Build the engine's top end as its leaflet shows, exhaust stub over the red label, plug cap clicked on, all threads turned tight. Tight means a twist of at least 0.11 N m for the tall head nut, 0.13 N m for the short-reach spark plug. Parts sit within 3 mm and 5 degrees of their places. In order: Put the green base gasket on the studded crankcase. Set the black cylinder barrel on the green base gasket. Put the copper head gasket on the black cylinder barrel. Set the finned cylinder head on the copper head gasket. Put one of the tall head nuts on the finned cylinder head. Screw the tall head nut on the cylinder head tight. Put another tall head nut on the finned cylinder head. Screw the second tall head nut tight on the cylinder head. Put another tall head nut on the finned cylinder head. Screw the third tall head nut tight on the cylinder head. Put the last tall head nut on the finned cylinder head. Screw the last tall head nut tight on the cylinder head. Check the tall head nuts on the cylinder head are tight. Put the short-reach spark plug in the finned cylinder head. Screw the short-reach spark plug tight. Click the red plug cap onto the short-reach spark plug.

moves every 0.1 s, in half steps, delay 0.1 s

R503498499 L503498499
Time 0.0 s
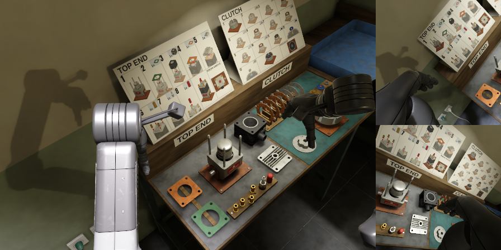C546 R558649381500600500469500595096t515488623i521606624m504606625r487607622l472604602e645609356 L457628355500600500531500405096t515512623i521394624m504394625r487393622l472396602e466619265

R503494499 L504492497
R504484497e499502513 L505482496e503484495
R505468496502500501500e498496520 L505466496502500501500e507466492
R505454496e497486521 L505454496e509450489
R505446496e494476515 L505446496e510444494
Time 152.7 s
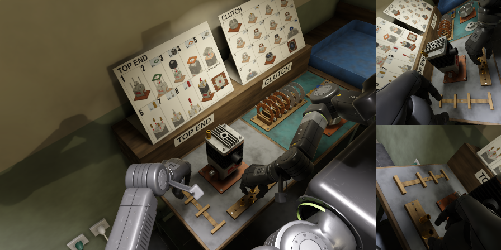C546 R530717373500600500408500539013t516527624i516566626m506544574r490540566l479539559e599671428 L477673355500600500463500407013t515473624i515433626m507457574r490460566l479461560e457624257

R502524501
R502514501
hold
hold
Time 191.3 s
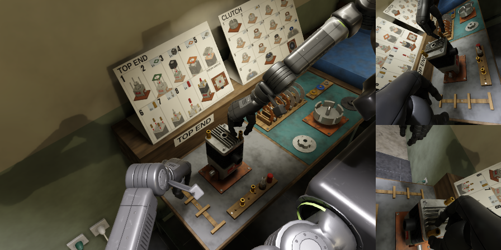C546 R523676406501600500400501493009t515530625i515564626m506543573r490541565l479539559e612594436 L477673355501600500463500407013t515473624i515433626m507457574r490460566l479461560e457624257

R500498500499436502500e523592536
R503500500500428500500e513626538
R504498501500418500500e495634529
R504500501500410500500t499500500e474622517
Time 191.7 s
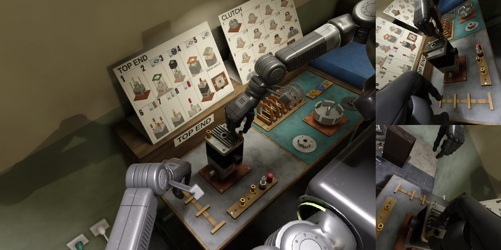C546 R523675406501600500412500452010t515529625i515564626m506543574r490541565l478539559e615607441 L477673355500600500463500407013t515473624i515433626m507457574r490460566l479461560e457624257

R503498500500394500500
R501498498500382500500
R501498498502372501500e394528483
R501498498502370501500
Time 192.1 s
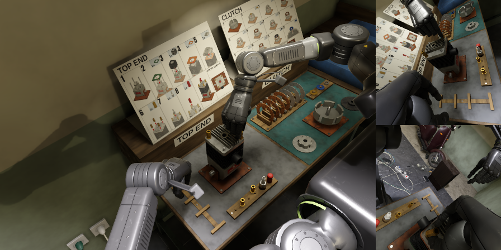C546 R523675406501600500463500407010t515529625i515564626m506543574r490541565l478539559e606626442 L477673355500600500463500407013t515473624i515433626m507457574r490460566l479461560e457624257

R503498500500368500500e385494466
R503496500500368500500e391482458
R504498501503370500500e399476454
R503500500503370500500e408450448
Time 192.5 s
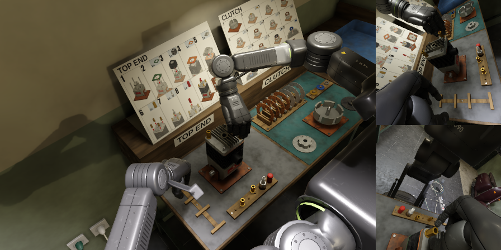C546 R523675406499600499546499411010t515529625i515564626m506543574r490541565l478539559e586626437 L477673355500600500463500407013t515473624i515433626m507457574r490460566l479461560e457624257

R504498501503370500500e421424446
R503496502503378500500e441426452
R503498502503418500500
R503498502
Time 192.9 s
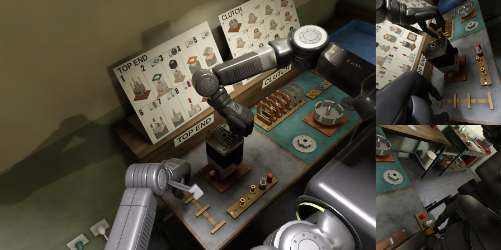C546 R523676406500600499596500472010t515529625i515564626m506543574r490541565l478539559e571616428 L477673355501600500463500407013t515473624i515433626m507457574r490460566l479461560e457624257

hold
hold
R503498500500500500500
R503498500500496500500t500506500i500493500
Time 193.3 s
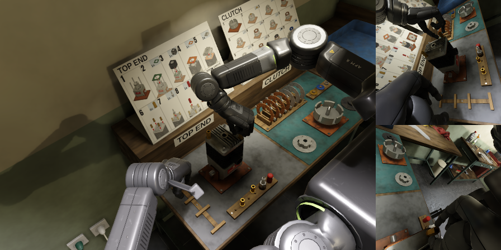C546 R523676406500600500598500479010t515529625i515564626m506543574r490541565l478539559e570615426 L477673355500600500462500407013t515473624i515433626m507457574r490460566l479461560e457624257

R503498500500488500500
R504498501502488501500t500506500i501492500
Rt500505500i500497499
R503498502500504500500t500502499i501494498
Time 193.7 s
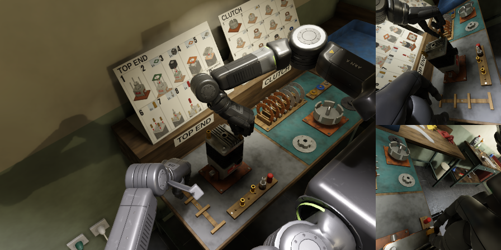C546 R523676406500600500599500485002t515534625i515560627m506543574r490541565l478539559e569615426 L477673355501600500463500407013t515473624i515433626m507457574r490460566l479461560e457624257

R502498501500512500500t501508497i502489496m500500499r500500499l501501499
R502498501500526500500t502514495i503482494m500500497r500500497l501501498
R502498501500542500500t503518493i504479492l501501497e512498507
R502498501499566502500t502517494m500500497r500500497
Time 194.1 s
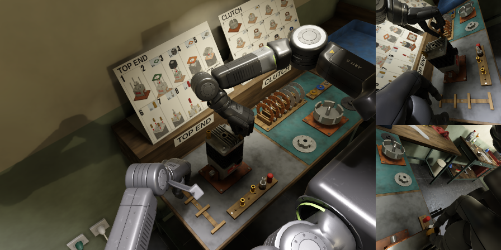C546 R523676406500600500597500475000t514536624i516558626m506544572r490541564l479539558e570615426 L477673355501600500463500407013t515473624i515433626m507457574r490460566l479461560e457624257

R502498501502594501500t503517494m500500497r500500497l501500498
R503498502502614501500m500500497l500500498e559508538
R503498502500620500500t505516494m500500497r500500497l500500498
R503498502499622502500e586492542
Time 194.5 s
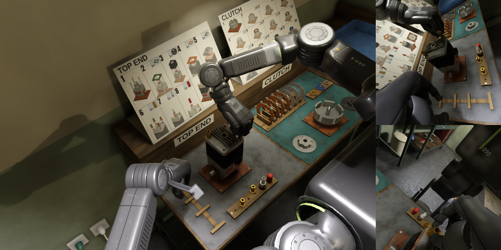C546 R523676406500600501566501425000t512536624i519558626m506544569r490541561l479540555e576616431 L477673355501600500463500407013t515473624i515433626m507457574r490460566l479461560e457624257

R502498501499624502500t508516494m500500497r500501497l500501498
R502498501500624503500e604484536
R502498501499622502500m500500497r500501498l500501498e603476527
R503498502499624502500
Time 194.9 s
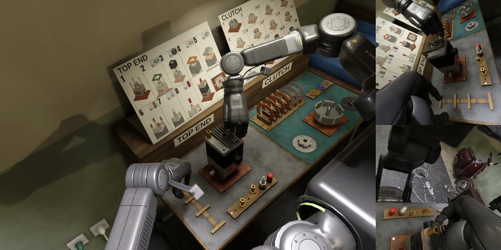C546 R523676406500600501493501400000t514536624i519558626m506544565r490541558l478541553e593615438 L477673355501600500463500407013t515473624i515433626m507457574r490460566l479461560e457624257

R503498502499624502500e590446505
R503498502500618503500t507517494m500501498r500501499l500501499 L503498500
R504498501500606503500e541404474
R503498500499594502500
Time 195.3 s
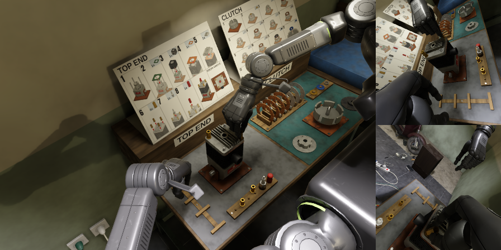C546 R523676407501600501425501434000t516536624i519558626m506544563r490542556l478541551e610605440 L477673355501600500463500407013t515473624i515433626m507457574r490460566l479461560e457624257

R503498500500570500500
R503498500500546500500
R504498498500528500500e472430455
R504498498500522500500
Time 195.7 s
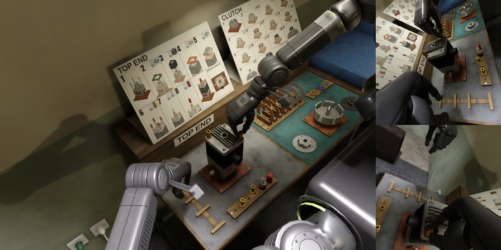C546 R523676407501600500405501470001t517535624i519557626m506545562r490543556l478542551e609587432 L477673355501600500463500407013t515473624i515433626m507457574r490460566l479461560e457624257

R503498500500520500500
R503498500500520500500e465446450
R506498499500520500500e474460462
R506498499500520500500e484476475
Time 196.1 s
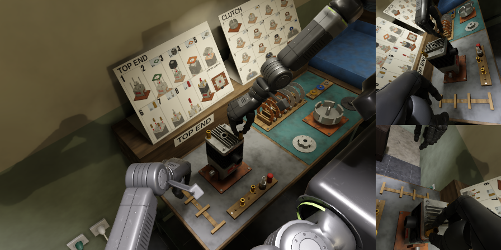C546 R523676407500600500401500483001t517535624i519557626m506545562r490543556l478542551e604576423 L477673355501600500462500407013t515473624i515433626m507457574r490460566l479461560e457624257

R504498498500520500500
R503498500500522500500e502502501
R504498498500522500500t506518493
R504498498500528500500
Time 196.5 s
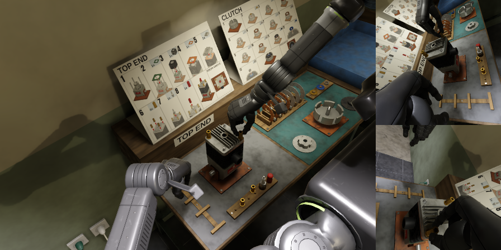C546 R523676407501600500400501496001t516535624i519557626m506545562r490543556l478542551e602573421 L477673355501600500463500407013t515473624i515433626m507457574r490460566l479461560e457624257

R504500498500554500500
R503498500500584500500e494546533
R503498500502606501500
R501498498502618501500e419500477
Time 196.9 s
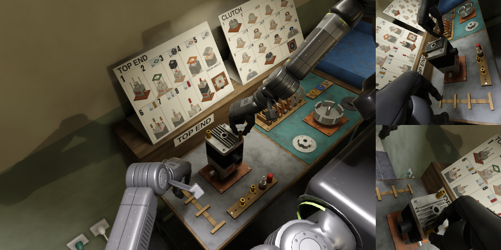C546 R523676407501600499406501534001t518535624i519557626m506545562r490543556l478542551e605581427 L477673355500600500462500407013t515473624i515433626m507457574r490460566l479461560e457624257

R500498497502622501500
R500498497500624500500e404532483
R500498497500622500500e414572506
R500498500500622500500t507519494i500482493
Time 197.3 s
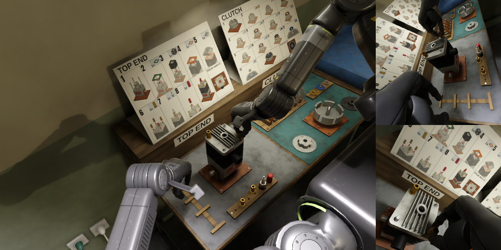C546 R523676407499600500457500590001t517535624i519557626m506545562r490543556l478542551e589582423 L477673355500600500462500407013t515473624i515433626m507457574r490460566l479461560e457624257

R500498500501624498500
R500498500500622497500
R500498497498606499500t506520493i502485494e443516468
R500498500498582499500
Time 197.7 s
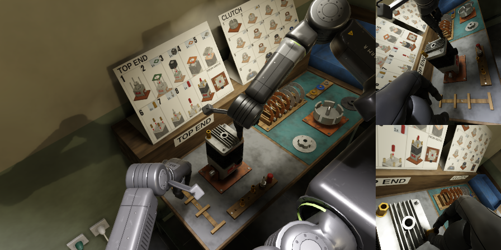C546 R523676406500600500533500594001t518535625i516557626m507545562r490543556l478542551e575593421 L477673355500600500463500407013t515473624i515433626m507457574r490460566l479461560e457624257

R502498501500550500500
R502498501500524500500
hold
R502498501498502499500
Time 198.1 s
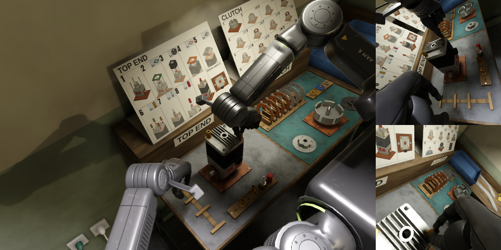C546 R523676406499600501559500580001t517535625i516558626m507545562r490543556l478542551e570594418 L477673355500600500463500407013t515473624i515433626m507457574r490460566l479461560e457624257

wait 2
Rt504511496i501489496
Rt501502500i500498500
Rt500499500i500501500
R502498501t501499500i501501500
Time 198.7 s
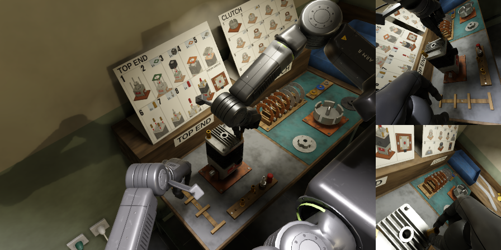C546 R523676406500600500560500580003t516534625i516559627m507545562r490543556l478542551e570594418 L477673355500600500462500407013t515473624i515433626m507457574r490460566l479461560e457624257

Rt501498499i500502499
Rt501498500i500502500
Rt500493500i499507500m500499503r500499502l500499502
Rt499494500i499507500m500499504r500499504l501498503
